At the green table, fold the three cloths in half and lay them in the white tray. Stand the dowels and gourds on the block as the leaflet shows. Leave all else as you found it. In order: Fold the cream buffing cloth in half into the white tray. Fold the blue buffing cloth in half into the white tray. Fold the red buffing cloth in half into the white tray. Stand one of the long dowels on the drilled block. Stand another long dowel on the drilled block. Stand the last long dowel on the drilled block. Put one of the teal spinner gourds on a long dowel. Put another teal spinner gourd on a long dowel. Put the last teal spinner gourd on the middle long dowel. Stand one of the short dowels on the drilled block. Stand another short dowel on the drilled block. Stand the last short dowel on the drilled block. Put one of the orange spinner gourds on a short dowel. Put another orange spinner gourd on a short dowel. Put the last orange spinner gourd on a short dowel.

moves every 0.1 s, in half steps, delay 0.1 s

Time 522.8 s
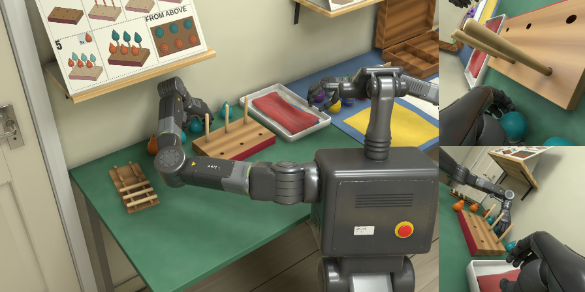C538 R583737606451587505414450508027t515526625i521567626m504568625r488568622l473569609e695716567 L478763611483595526404490473056t515489624i521418625m504418625r488417622l472415609e467732521

Lt500496500i500505500m500505500r500505500
Lt500496500i500505500m500505500r500505500l500504500
Lt500496500i500505500m500505500r500505500l500505500
Lt500496500i500505500m499500500r500505500
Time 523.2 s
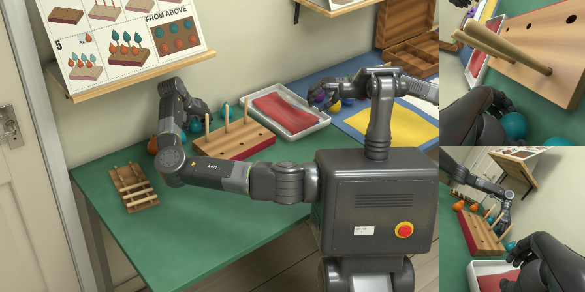C538 R583737606451587505414450508027t515526625i521567626m504568625r488568622l473569609e695716567 L478763611483595526404490473046t515485624i521424625m504423625r488423622l472421609e467732521

Lt500501500i500505500r500505500l500504500
Lt500497500i500501500m500501500r500505500l500505500
Lt500492499i500503499m500503499
Lt501486498i500504499m500504499
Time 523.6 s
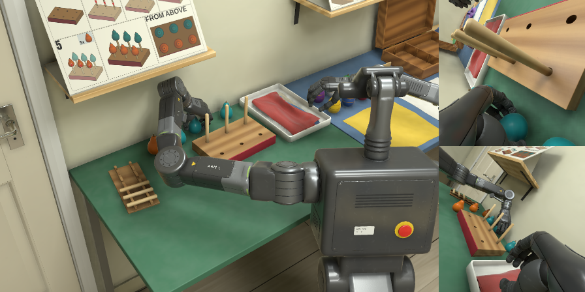C538 R583737606451587505414450508027t515526625i521567626m504568625r488568622l473569609e695716567 L479763611483595526404490473045t515485625i521426626m504424625r488429622l472427609e467732521

Li500505499
Li500507499m500505499r500501500l500501500
hold
hold
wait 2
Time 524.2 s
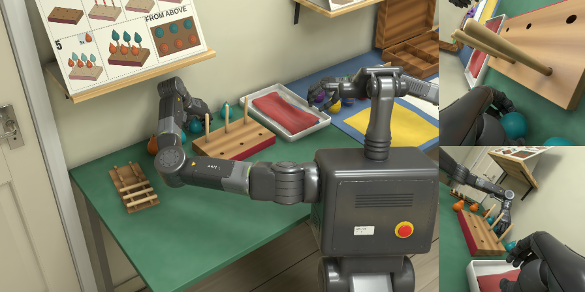C538 R583737606451587505414450508027t515526625i521567626m504568625r488568622l473569609e695716567 L479763611483595526404490473043t516483624i521426625m504424625r488431622l472429609e467732521

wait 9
L503492498
L503486498
L502478496
L502472496
L502470496
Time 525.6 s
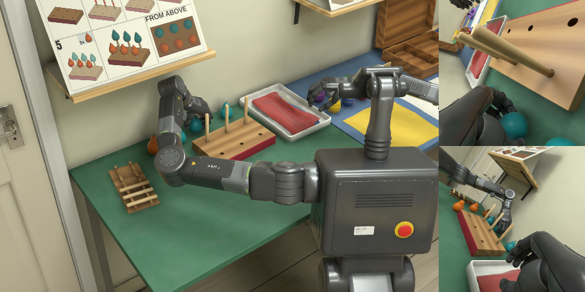C538 R583737606451587505414450508027t515526625i521567626m504568625r488568622l473569609e695716567 L479761611483595526404490473043t516483624i521426625m504424625r488431622l472429609e467732521

L503472498
L503476498
L502482499
hold
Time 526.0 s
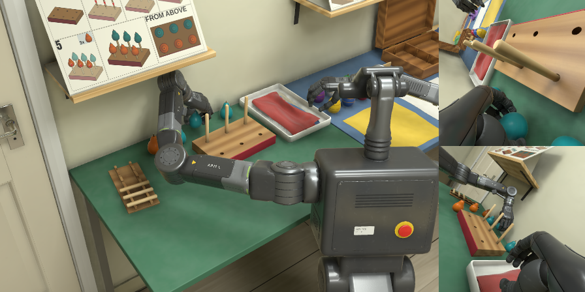C538 R583737606451587505414450508027t515526625i521567626m504568625r488568622l473569609e695716567 L479756610483595526404490473043t516483624i521426625m504424625r488431622l472429609e468731522

hold
L502496496
hold
Lt499489499
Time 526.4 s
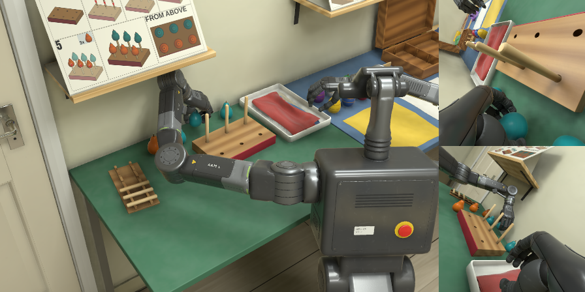C538 R583737606451587505414450508027t515526625i521567626m504568625r488568622l473569609e695716567 L479755610483595526404490473043t516483624i521426625m504424625r488431622l472429609e468730522

L500492496503498501500
L496482493506496499500
L490470487513494495500
L487460482518492492500
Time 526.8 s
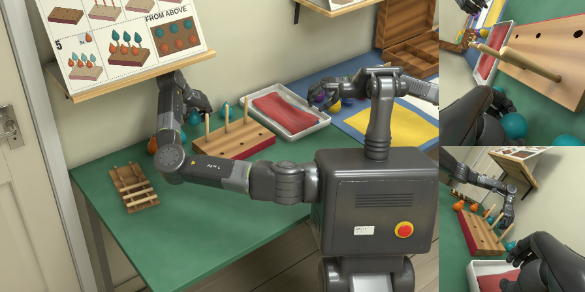C538 R583737606451587504414450508027t515526625i521567626m504568625r488568622l473569609e695716567 L478753610483594529405492471043t515483625i521426625m504424625r488431622l472429609e467730521

L483454475522490490500
L486456471524490489500
L485458470524490489500
L485464465523490487500
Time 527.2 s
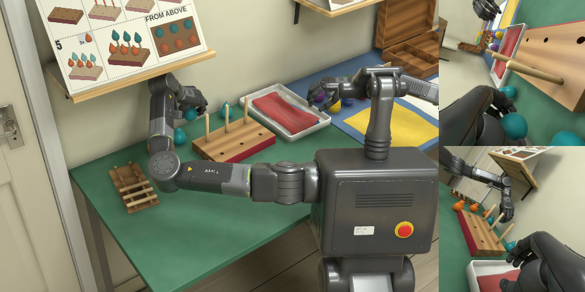C538 R583737606450587505414450508027t515526625i521567626m504568625r488568622l473569609e695716567 L475745605487590542407504464043t515483625i521426625m504424625r488431622l472429609e464727509

L482470460523490487500t501488498
L475476452521490488500
L471484445519490489500e504456410
L470488439516492491500
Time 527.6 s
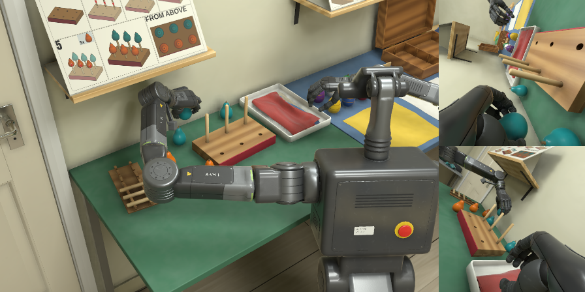C538 R583737606450587505414450508027t515526625i521567626m504568625r488568622l473569609e695716567 L470739597491583555411517459043t515483624i521426625m504424625r488431622l472429609e462719492

L468490436516492491500
L469492435516492491500
L478492441515490489500
L489490449516488488500
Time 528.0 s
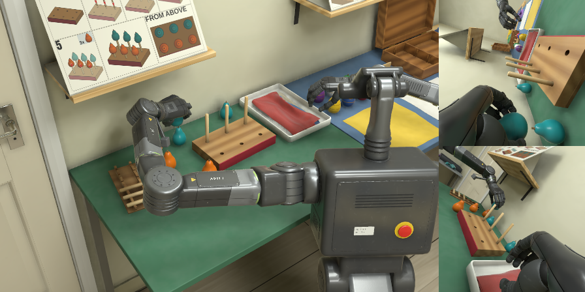C538 R583737606450587505414450508027t515526625i521567626m504568625r488568622l473569609e695716567 L464737585493577563415528456043t515483624i521426625m504424625r488431622l472429609e465711474

L499488462513486486500
L507488473509484483500
L512488481506482483500
L513488486506480483500
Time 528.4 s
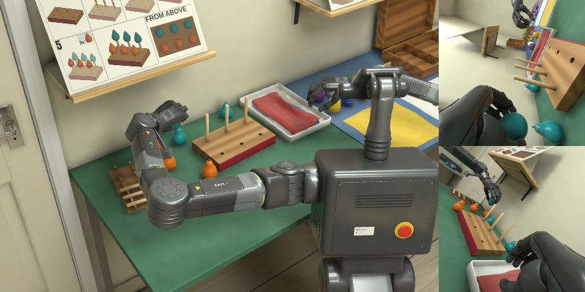C538 R583737606451587505414450508027t515526625i521567626m504568625r488568622l473569609e695716567 L463735578493572569424541450043t515483624i521426625m504424625r488431622l472429609e469710462

L512488489504480484500
L512488489503480482500
L513486490506480483500
L513486490506480483500
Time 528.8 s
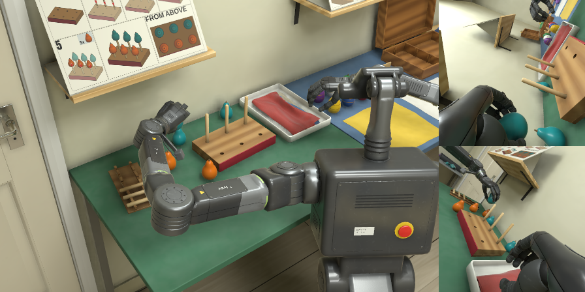C538 R583737606451587504414450508027t515526625i521567626m504568625r488568622l473569609e695716567 L466733576492571570437551441043t515483624i521426625m504424625r488431622l472429609e472709456

L513486490506480483500
L513484490506482483500
L514484492506480483500
L516482491506480483500
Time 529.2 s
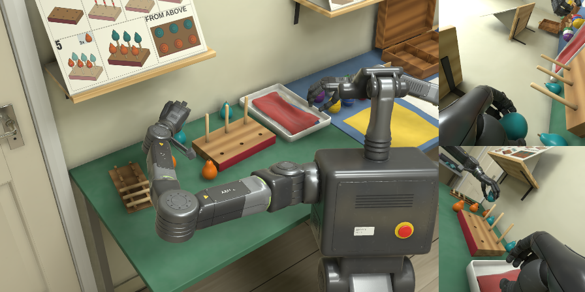C538 R583737606451587505414450508027t515526625i521567626m504568625r488568622l473569609e695716567 L468731574491569572453561436043t515483624i521426625m504424625r488431622l472429609e475709450

L518480492502480487500
L520478495498480497500
L527476498496478505500
L536472502494478513500
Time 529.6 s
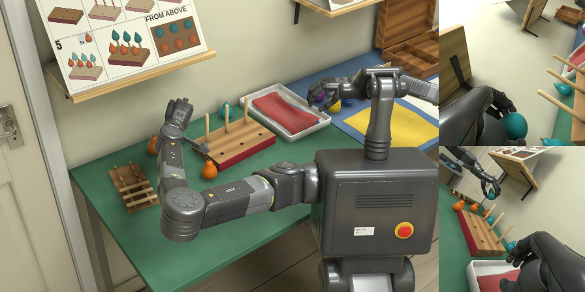C538 R583737606451587505414450508027t515526625i521567626m504568625r488568622l473569609e695716567 L471727573485569571467564430043t515483624i521426625m504424625r488431622l472429609e478704447

L542468506492478514500
L547466510492480514500t502488499m501505500
L544468512494482513500
L533476509494486510500
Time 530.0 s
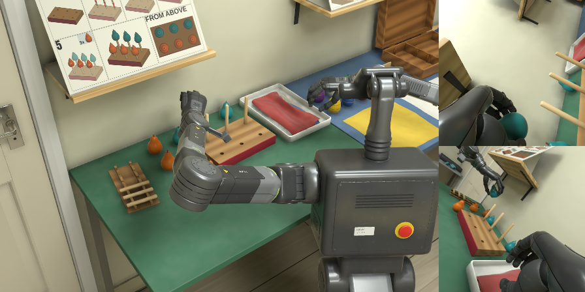C538 R583737606451587504414450508027t515526625i521567626m504568625r488568622l473569609e695716567 L479721575468571563473557422043t516483625i521426625m504424626r488431622l472429609e486683450

L521484504497492506500
hold
L503496498
hold
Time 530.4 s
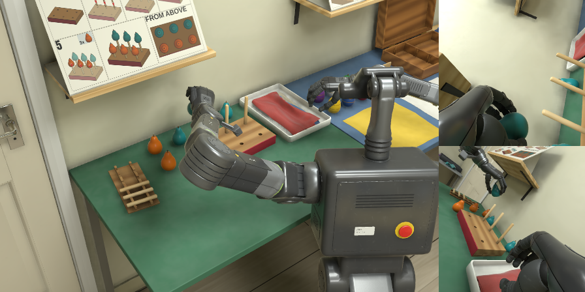C538 R583737606451587505414450508027t515526625i521567626m504568625r488568622l473569609e695716567 L482719576462571559475554419043t516483625i521426625m504425626r488431622l472429609e493671454

hold
L513494506497498499500
L525488516494496501500
L537484525490494503500t499488498e531444547
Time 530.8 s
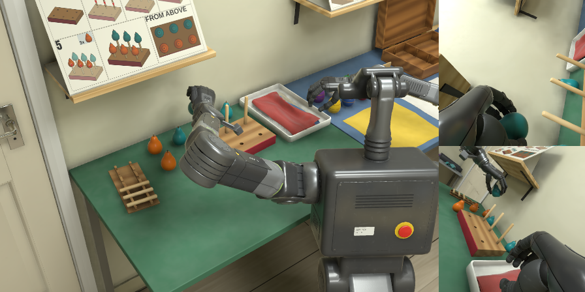C538 R583737606451587505414450508027t515526625i521567626m504568625r488568622l473569609e695716567 L483719577461572558476553419043t516483625i521426625m504425626r488431622l472429609e493670455

L545484530489494502500e521456548
L548484532487492501500e507470549
L548482532485490502500e502476552
L546486531482490501500e501478555
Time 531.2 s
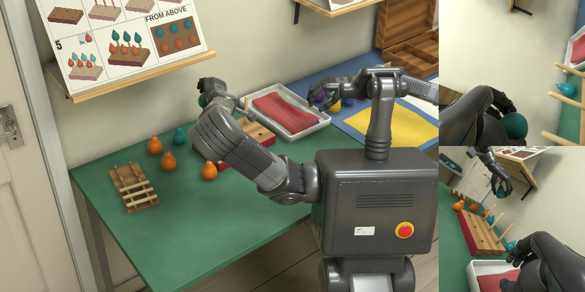C538 R583737606451587505414450508027t515526625i521567626m504568625r488568622l473569609e695716567 L492716583457576549480545413043t516483625i521426625m504425626r488431622l472429609e498661465

L539490528483490498500e501482555
L531494521481488495500e501484550
L523496517482488492500e501488546
L520496514482488489500e500490544
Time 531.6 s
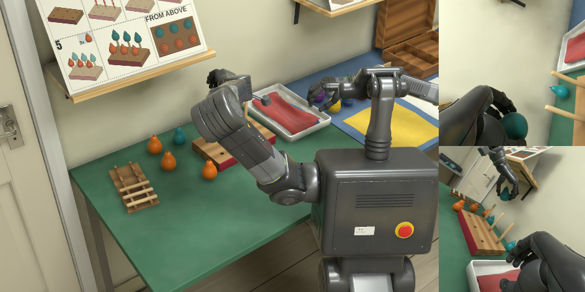C538 R583737606451587505414450508027t515526625i521567626m504568625r488568622l473569609e695716567 L499715589455582535488533406043t516483625i521426625m504425626r488431622l472429609e499656476

L517498513482488489500e497494543
L514498513482488489500e491500544
L511500512481488490500e485506546
L510500513481488490500e481510548
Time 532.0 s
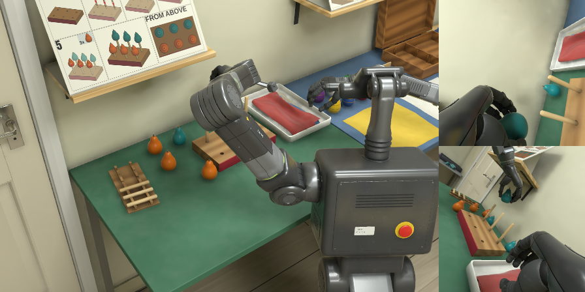C538 R583737606451587505414450508027t515526625i521567626m504568625r488568622l473569609e695716567 L502715591459589520498521402043t516483625i521426625m504425626r488431622l472429609e498655484

L510500513482488492500e482510549
L510500513483488491500e485512550
L509500511483488491500e485512550
L510504513482488489500e487514554
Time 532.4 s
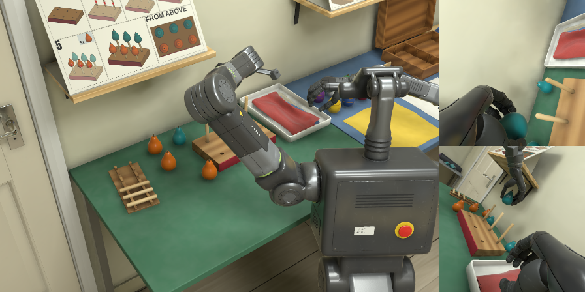C538 R583737606451587505414450508027t515526625i521567626m504568625r488568622l473569609e695716567 L504716594464593504508507401043t516483625i521426625m504425626r488431622l472429609e494657493

L511504515481488490500e491512556
L512508516482488492500e494514559
L513512518484490493500e495516556
L509518516490494494500e494516545
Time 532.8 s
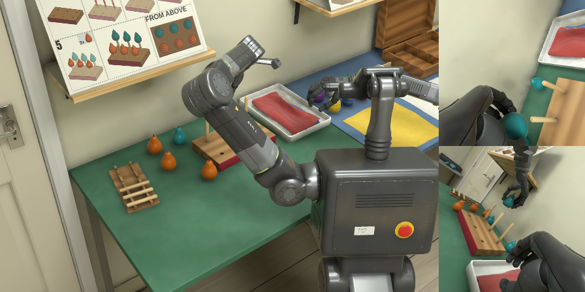C538 R583737606451587505414450508027t515526625i521567626m504568625r488568622l473569609e695716567 L506718596470595489516493402043t516483625i521426625m504425626r488431622l472429609e492660504

L506518510e492516530
L505512504e494510517
Le498506508
L502498499
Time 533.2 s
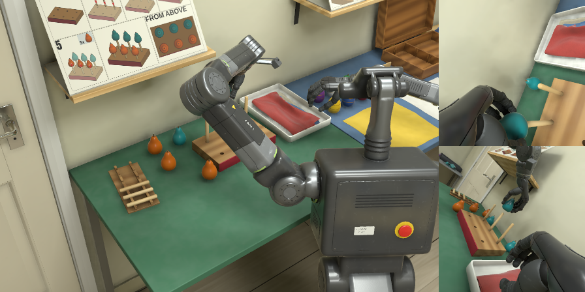C538 R583737606451587505414450508027t515526625i521567626m504568625r488568622l473569609e695716567 L507722599473595485518490402043t516483625i521426625m504425626r488431622l472429609e491663510

hold
hold
L511496503500504500500t501488498m500505498
L523494508501510502500e497508518
L533494513501518502500e489516525
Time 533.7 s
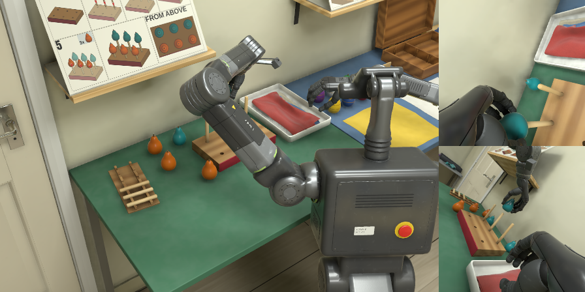C538 R583737606451587505414450508027t515526625i521567626m504568625r488568622l473569609e695716567 L508722599472595485517490402043t516483625i521426625m504425626r488431622l472429609e491663511

L537496516498522501500e486522529
L535496517498524501500e489522529
L532498516499524503500e493518525
L527496515501526502500
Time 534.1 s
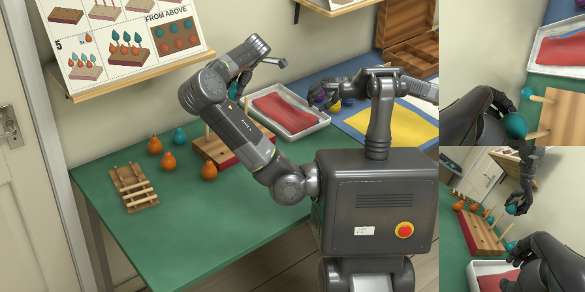C538 R583738606450587505414450508027t515526625i521567626m504568625r488568622l473569609e695716567 L515721603470595489503489401043t516483625i521426625m504425625r488431622l472429609e489667516

L524496514501526502500
L520498514500524500500
L518500515498524501500
L516500516499526503500
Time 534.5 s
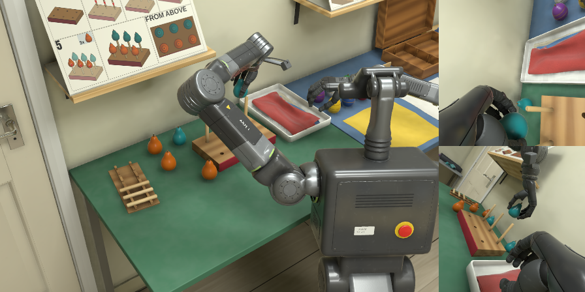C538 R583737606450587505414450508027t515526625i521567626m504568625r488568622l473569609e695716567 L519721606467594495485489402043t516483625i521426625m504425625r488431622l472429609e488669519

L515500514501526502500
L516502512500524500500
L515504510500524500500
L513506506501518502500
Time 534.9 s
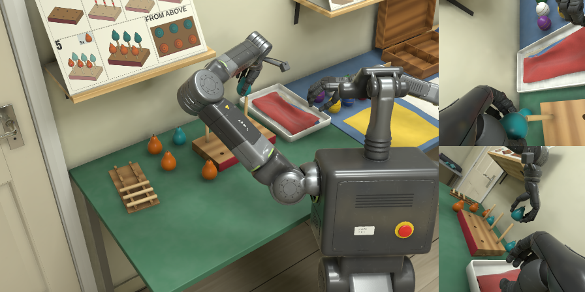C538 R583737606450587505414450508027t515526625i521567626m504568625r488568622l473569609e695716567 L522722610465594500468488406043t516483625i521426625m504425625r488431622l472429609e487671522

L508506502501514502500
L506502499
hold
L502498499
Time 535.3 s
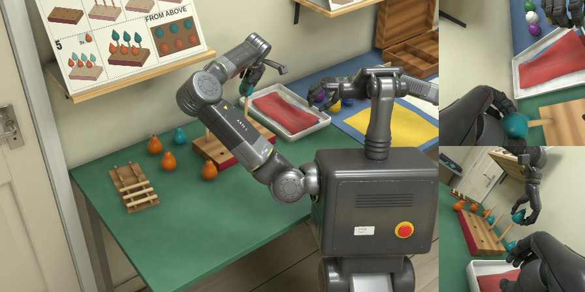C538 R583737606450587505414450508027t515526625i521567626m504568625r488568622l473569609e695716567 L524723611465594504458488410043t516483625i521426625m504425625r488431622l472429609e486672523

hold
hold
L501500497499500498500
L501502497
L501504497499500498500
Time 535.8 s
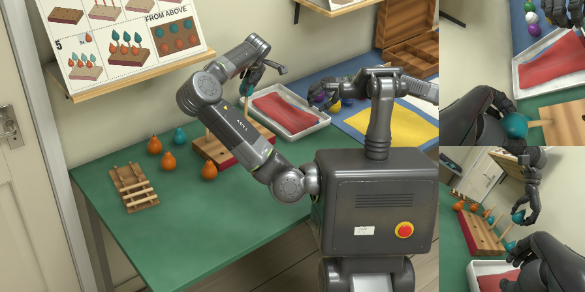C538 R583737606450587505414450508027t515526625i521567626m504568625r488568622l473569609e695716567 L524724611465594504458488410043t516483625i521426625m504425625r488431622l472429609e486672523

L503504498499500498500
L503504498498500497500
L503504498
hold
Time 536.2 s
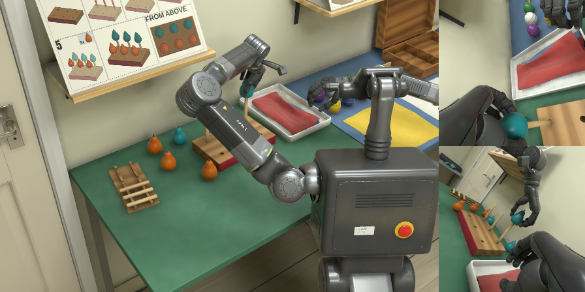C538 R583737606450587505414450508027t515526625i521567626m504568625r488568622l473569609e695716567 L524725611467594503458488410043t516483625i521426625m504425625r488431622l472429609e486673523

L501498497
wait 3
L501498497t499488498
L501500497
hold
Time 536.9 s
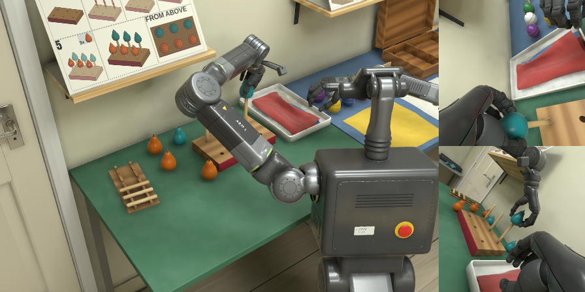C538 R583737606450587505414450508027t515526625i521567626m504568625r488568622l473569609e695716567 L524725611467594503458488410043t516483625i521426625m504425625r488431622l472429609e486673523

L503500498
L503500498
L501500497
L501500497
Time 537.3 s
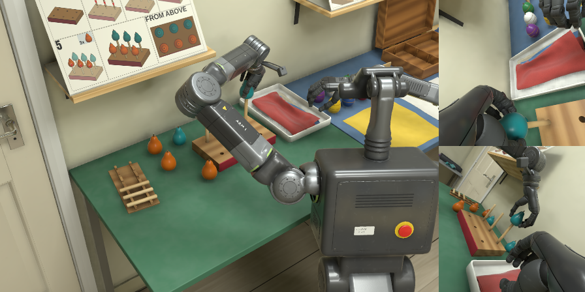C538 R583737606450587505414450508027t515526625i521567626m504568625r488568622l473569609e695716567 L524726611467594503458488410043t515483625i521426625m504425625r488431622l472429609e486673523

L501500497
L502500499
hold
hold
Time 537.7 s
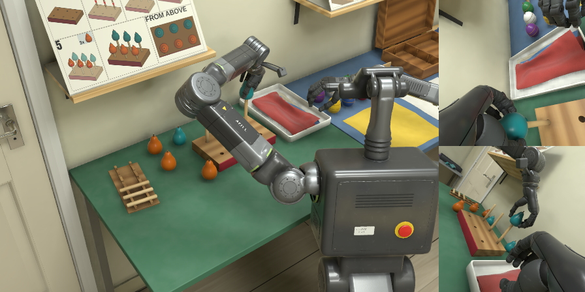C538 R583737606450587505414450508027t515526625i521567626m504568625r488568622l473569609e695716567 L524726611467594503458488410043t515483625i521426625m504425625r488431622l472429609e486674523

hold
L501500497
L501502497
L501506497
L502506499
L502506499
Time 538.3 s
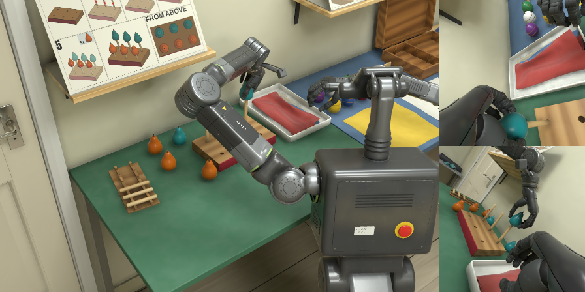C538 R583737606450587505414450508027t515526625i521567626m504568625r488568622l473569609e695716567 L524727611467594503458488410043t515483625i521426625m504425625r488431622l472429609e485674523

L502506496
L502506496
L501504497t501488498
hold
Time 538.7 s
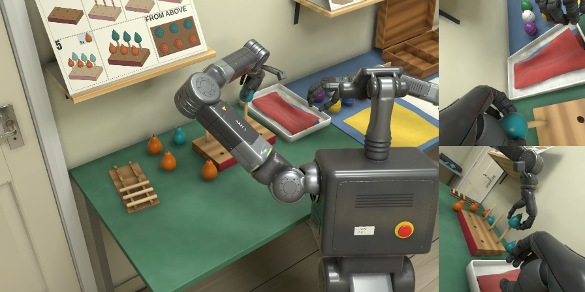C538 R583737606450587505414450508027t515526625i521567626m504568625r488568622l473569609e695716567 L524729611467594503458488410043t515483625i521426625m504425625r488431622l472429609e485674524

hold
hold
L503500498
L503502498
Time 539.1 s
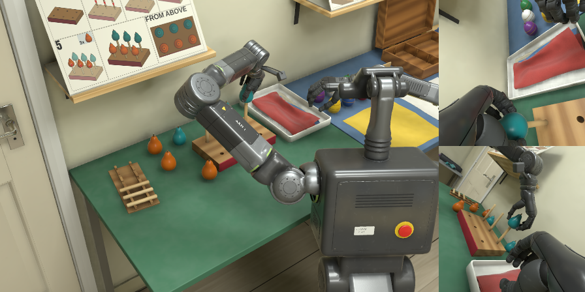C538 R583737606450587505414450508027t515526625i521567626m504568625r488568622l473569609e695716567 L524730611467594503458488410043t516483624i521426625m504425625r488431622l472429609e485674524

L501504497
L501504497
hold
L502502499
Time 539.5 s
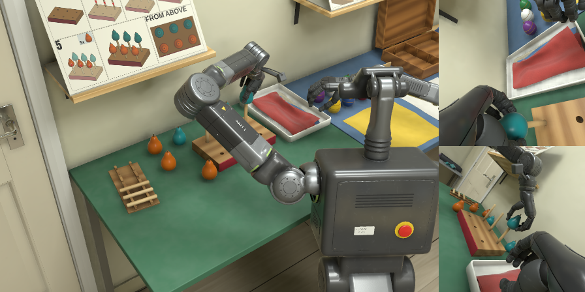C538 R583737606450587505414450508027t515526625i521567626m504568625r488568622l473569609e695716567 L524731611467594503458488410043t516483624i521426625m504425625r488431622l472429609e485675524

hold
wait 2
L501498497
L501502497
L501504497
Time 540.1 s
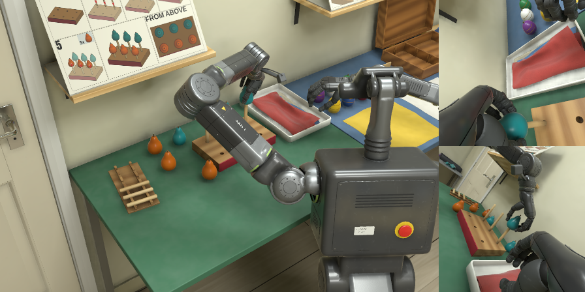C538 R583737606450587505414450508027t515526625i521567626m504568625r488568622l473569609e695716567 L524732611467594503458488410043t516483624i521426625m504425625r488431622l472429609e485675524

L501504497
L501502497
L502502499
hold
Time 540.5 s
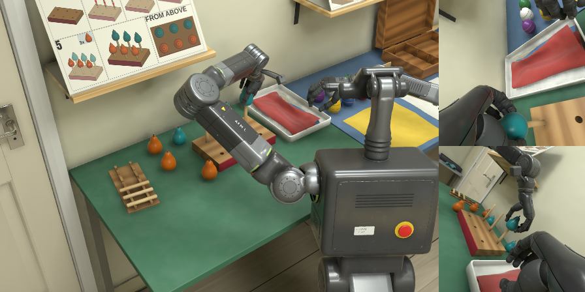C538 R583737606450587505414450508027t515526625i521567626m504568625r488568622l473569609e695716567 L524733611467594503458488410043t516483624i521426625m504425625r488431622l472429609e485675524

hold
hold
L502500496
L502502496
L501504497
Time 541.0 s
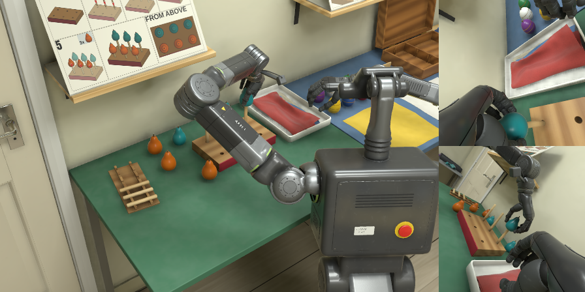C538 R583737606450587505414450508027t515526625i521567626m504568625r488568622l473569609e695716567 L524734611467594503458488410043t516483624i521426625m504425625r488431622l472429609e485675524

L501504497
L502504499
L502502499
hold
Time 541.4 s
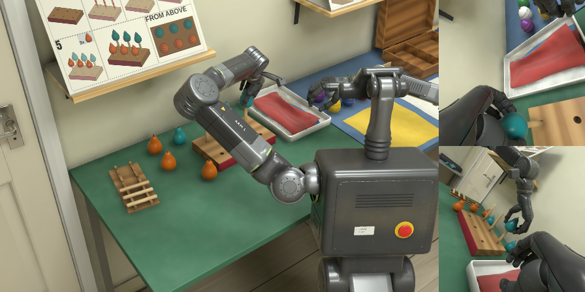C538 R583737606450587505414450508027t515526625i521567626m504568625r488568622l473569609e695716567 L524735611467594503458488410043t516483624i521426625m504425625r488431622l472429609e485676524

hold
L501500497
L501502497
L501504497
L501506497
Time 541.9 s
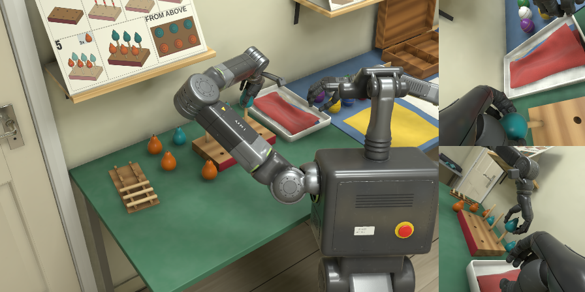C538 R583737606450587505414450508027t515526625i521567626m504568625r488568622l473569609e695716567 L524735611467594503458488410043t516483624i521426625m504425625r488431622l472429609e485676524

Lt501488498i499506499m500506499r500502500l500502500
hold
hold
Lt500494500i500502500m500503500r500501500l500499500
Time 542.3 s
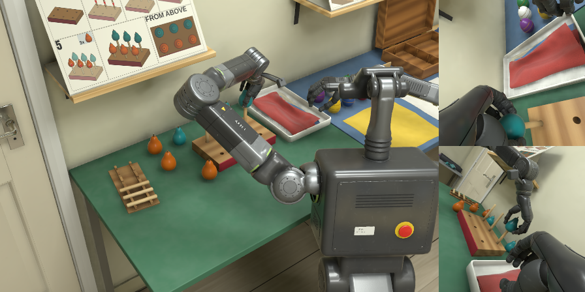C538 R583737606450587505414450508027t515526625i521567626m504568625r488568622l473569609e695716567 L524735611467594503458488410040t516482624i520429625m504425625r488432622l472431609e485676525

L499500498t499500500i501500500m500499500r500499500
L499498498t500501500i500499500r500498500l500498500
Lt500501500i500498500m500498500r500497500l500497500
Lt500502500i500497500m500497500r500497500l500497500
